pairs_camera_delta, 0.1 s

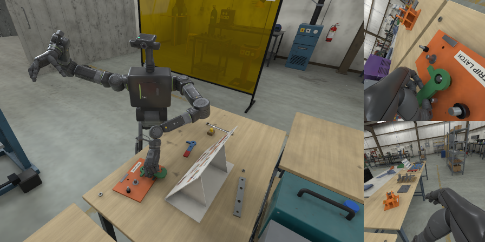R -618 -211 888, 40 91 -9, -70 24 -67, 96, tips 15 -12 123, 21 106 124, 4 106 125, -13 107 122, -28 104 102. L -147 281 1001, 22 88 42, 37 -48 80, 13, tips 16 -27 107, 17 -65 108, 6 -45 63, -10 -43 56, -22 -42 51. Base. Camera 818, 6 -83 -56

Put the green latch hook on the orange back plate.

R: position x=+0 y=+0 z=+0 | L: position x=-1 y=+6 z=+5 grip=-13 thumb thumb_x=+1 thumb_y=-16 thumb_z=-8 index index_x=+3 index_y=+16 index_z=-9 middle middle_x=+0 middle_y=+0 middle_z=+0 ring ring_x=+0 ring_y=+0 ring_z=+0 little little_x=+0 little_y=+0 little_z=+0 | base forward=+0 left=+0 turn_left=+0.0
